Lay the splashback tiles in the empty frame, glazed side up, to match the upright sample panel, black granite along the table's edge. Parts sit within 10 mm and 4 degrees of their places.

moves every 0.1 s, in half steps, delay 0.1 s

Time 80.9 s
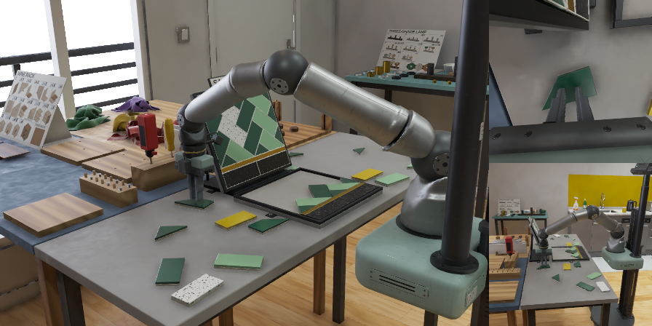C518 R464643599500600500574500433014e525547543

R500488500500500500540
R500478500500498500540
R500484502500488500536
R500496502500476500500
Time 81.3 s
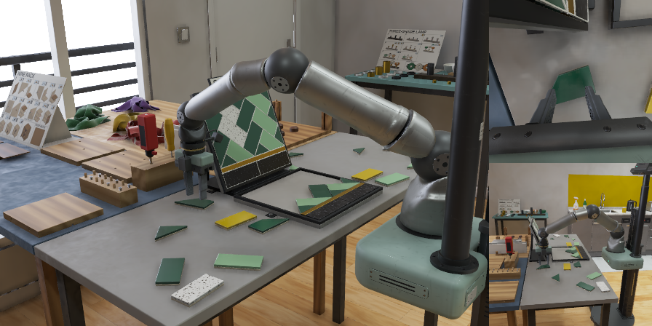C518 R464641599500600500575500433044e525546543

R500500500500460500500
R500500500500446500500
R500500500500434500500e504494511
R500500500500428500500
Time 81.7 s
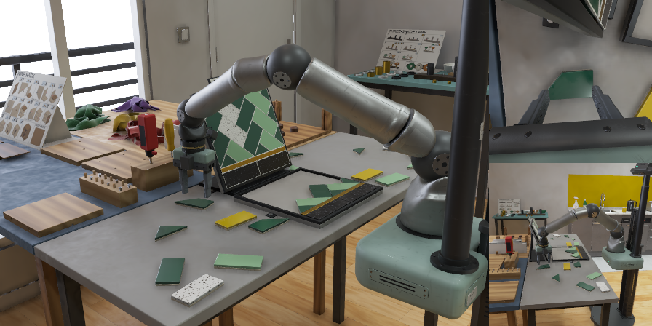C518 R464640599500600500591500458065e526545545

R502500500500426500500
R502500502500424500500
R500500502500424500500
R500500500500424500500
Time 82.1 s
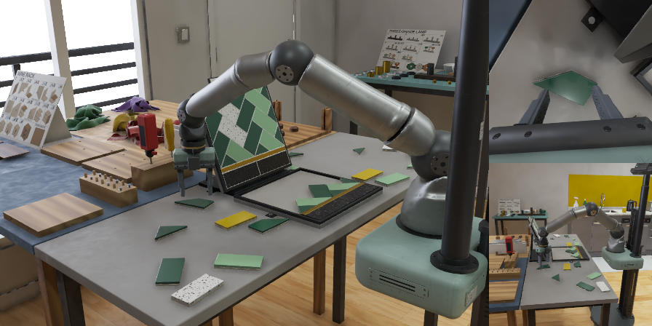C518 R464640600500600500599500514065e528543548

R502500500500424500500
R502500500500426500500
R500500502500432500500
R500500502500442500500
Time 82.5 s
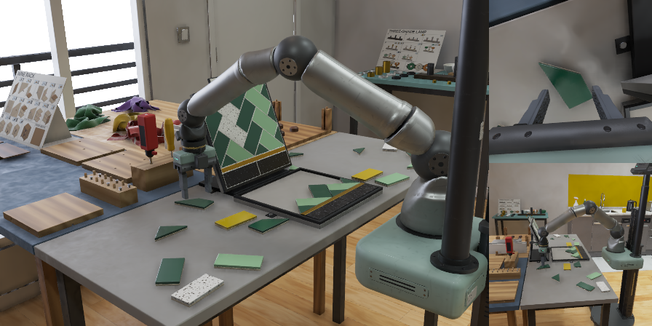C518 R464640600500600500575500566065e531541553

R500504500500458500500
R500506500500474500500
R500506500500486500500
hold
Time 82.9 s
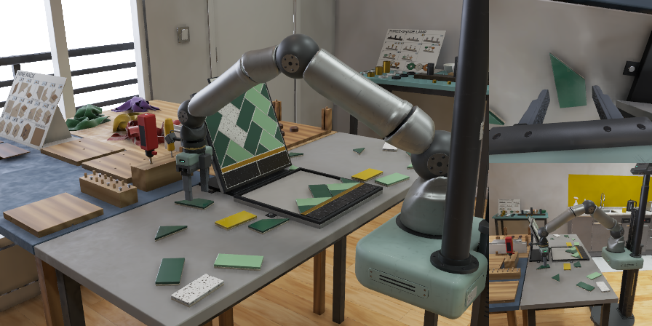C518 R464641600500600500549500587065e532541556

hold
hold
R500512500500502500500
R500524500
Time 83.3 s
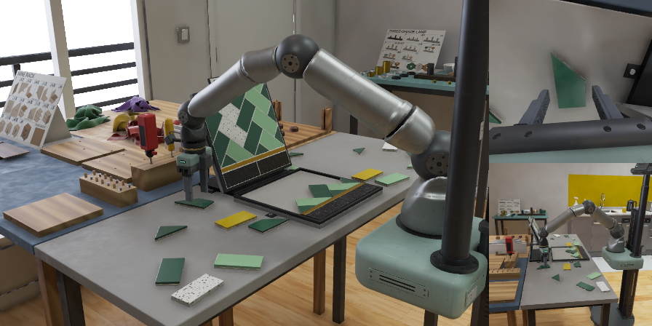C518 R464641600500600500547500588065e532541556

R500524500
R500518500
hold
hold
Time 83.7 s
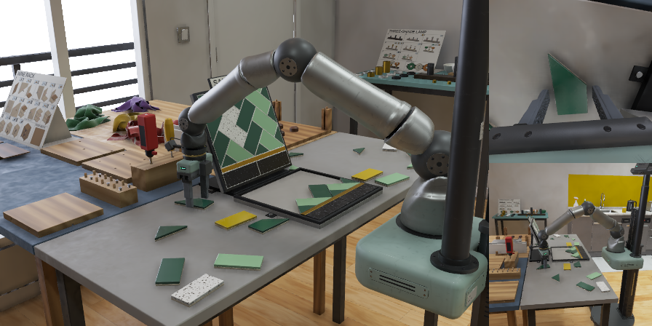C518 R464646600500600500548500588065e531543557

hold
hold
R500500500500500498460
R500500500500500498460e495504493
R500500500500500500460e497502493
